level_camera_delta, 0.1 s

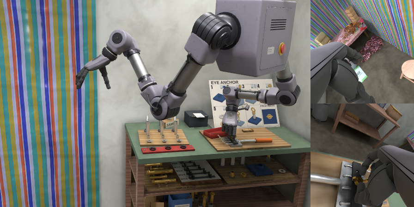R 426 660 1663, 1 100 0, -26 0 -97, 6, tips 16 31 108, 22 61 110, 5 43 74, -11 40 66, -27 38 60. L -243 322 1350, -4 100 3, 100 4 7, 96, tips 15 12 123, 26 -105 124, 5 -106 125, -16 -106 122, -40 -102 103. Base. Camera 704, 1 28 96, 100 -3 0

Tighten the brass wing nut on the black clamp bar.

R501505501500502500495t500503500i500495500m500500500r500500500l500500500 L500500500 B500500500
